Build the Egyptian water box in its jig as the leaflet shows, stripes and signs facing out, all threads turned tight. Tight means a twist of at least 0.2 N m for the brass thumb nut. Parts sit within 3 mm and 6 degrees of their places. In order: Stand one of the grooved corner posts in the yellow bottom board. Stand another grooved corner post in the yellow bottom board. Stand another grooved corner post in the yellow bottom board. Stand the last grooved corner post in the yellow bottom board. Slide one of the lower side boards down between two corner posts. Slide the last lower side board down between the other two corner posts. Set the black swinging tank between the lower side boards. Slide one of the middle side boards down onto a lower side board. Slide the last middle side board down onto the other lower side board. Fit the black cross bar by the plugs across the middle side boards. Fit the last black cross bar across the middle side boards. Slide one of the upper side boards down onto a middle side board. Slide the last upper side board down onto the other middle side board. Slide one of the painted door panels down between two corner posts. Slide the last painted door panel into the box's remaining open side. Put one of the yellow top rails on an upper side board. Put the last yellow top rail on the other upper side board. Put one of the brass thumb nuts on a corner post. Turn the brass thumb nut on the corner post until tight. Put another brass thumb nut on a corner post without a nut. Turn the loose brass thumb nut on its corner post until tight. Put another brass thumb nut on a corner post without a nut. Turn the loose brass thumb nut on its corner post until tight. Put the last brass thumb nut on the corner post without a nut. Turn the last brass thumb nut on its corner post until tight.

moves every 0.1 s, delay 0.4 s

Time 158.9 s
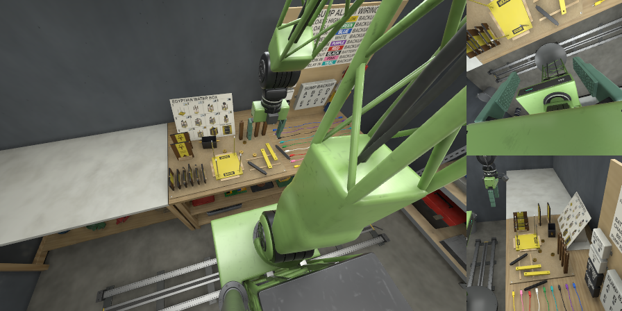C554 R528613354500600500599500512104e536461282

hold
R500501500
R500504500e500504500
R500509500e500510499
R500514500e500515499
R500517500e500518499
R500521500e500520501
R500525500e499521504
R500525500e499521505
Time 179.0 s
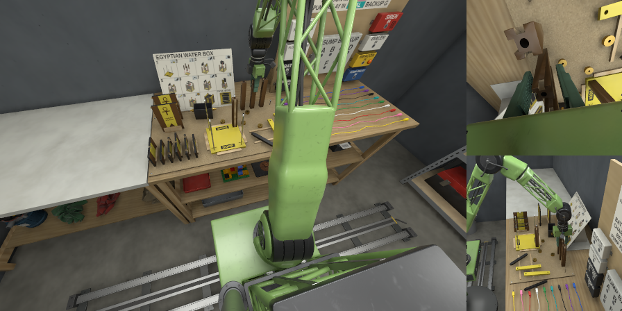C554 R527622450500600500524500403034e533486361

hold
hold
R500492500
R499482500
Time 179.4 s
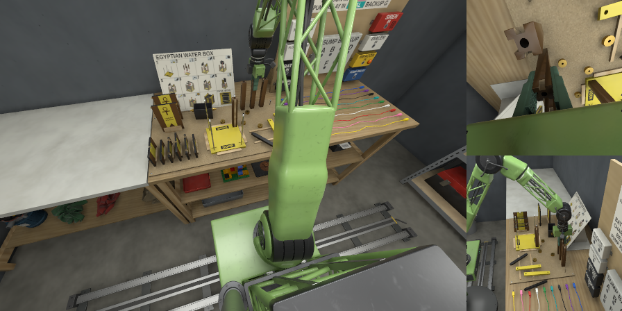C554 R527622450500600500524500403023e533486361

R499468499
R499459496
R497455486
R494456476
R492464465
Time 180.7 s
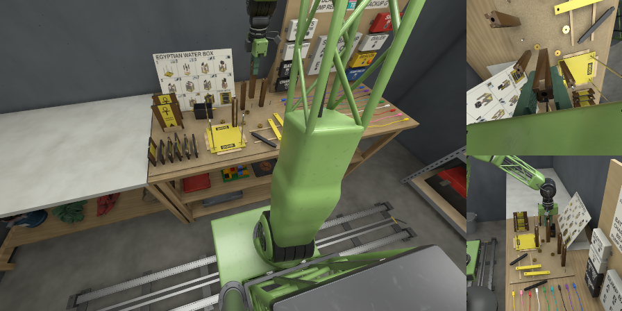C554 R521587423500600501524501403023e532467319

R488476453
R489476454
R489477454
R489482456
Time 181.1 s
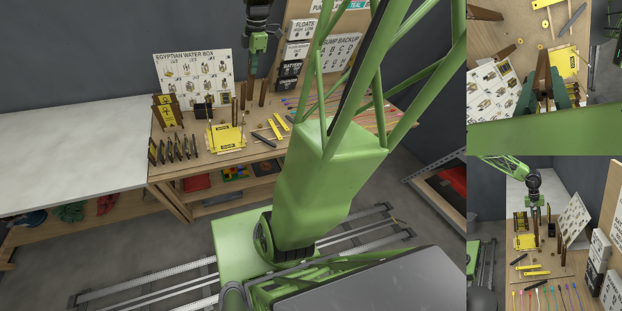C554 R516577403500600501524501403023e533462297

R490490460
R493503475
R497512490
R499510499
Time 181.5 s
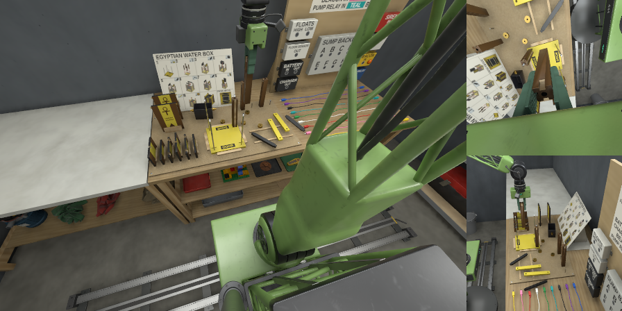C554 R511567383500600501524501403023e536460276

R500503500500499500500
hold
hold
hold
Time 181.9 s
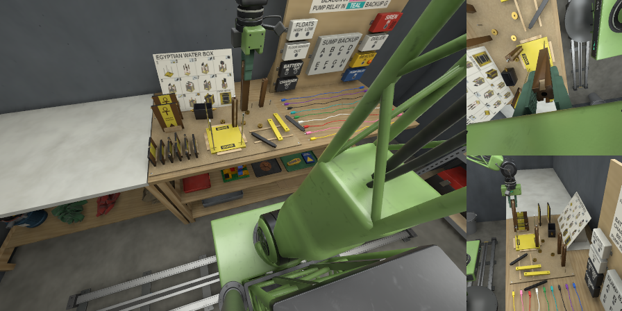C554 R509569374500600500524500403023e538460271

hold
hold
R500504500
R500509500
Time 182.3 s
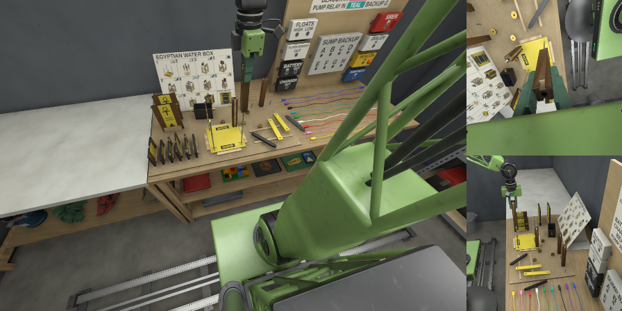C554 R509569374500600500525500403023e538460271

R500511500
R500509500
R500508500
R500507500
R500504500
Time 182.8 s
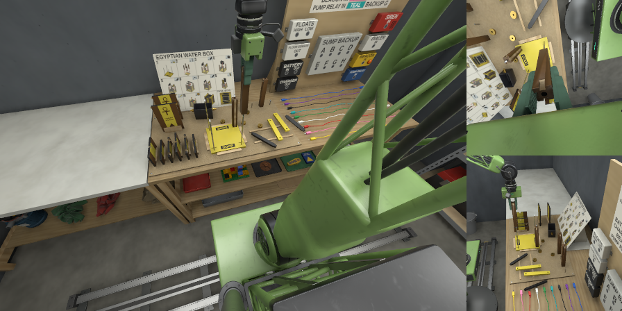C554 R509572374500600500525500403023e537460273

hold
hold
hold
hold
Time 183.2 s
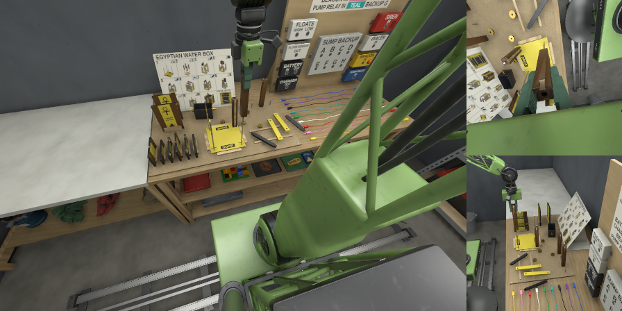C554 R509575374500600500525500403023e537460274

R500507500
R500516500
R500526500
R500534500
R500539500
R500541500
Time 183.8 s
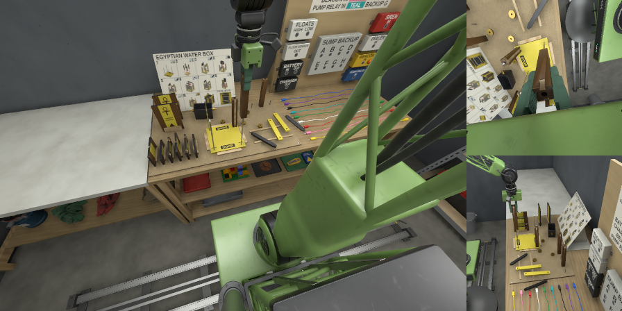C554 R509578374500600500525500403023e536460276

R500540500
R500540500
R500540500
R500538500
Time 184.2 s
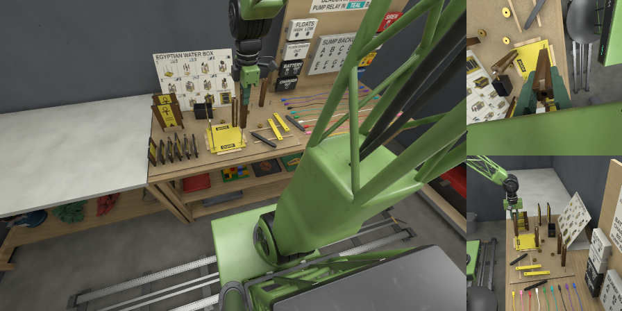C554 R509595374500600500525500403023e534461285

R500531500
R500523500
R500516500
R500511500
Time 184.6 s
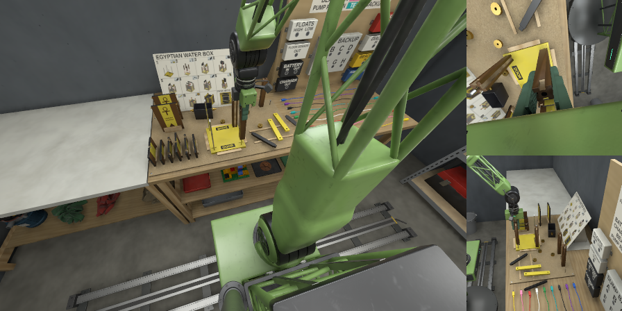C554 R509612374500600500525500403023e530463299

hold
R500501500
hold
hold
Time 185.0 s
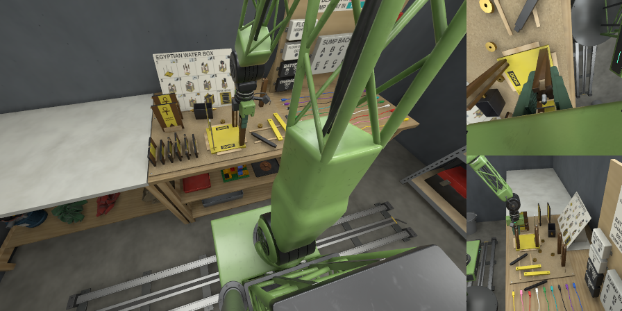C554 R509620374500600500525500403023e528464307

hold
R500500500500500500513
hold
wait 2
R500496500
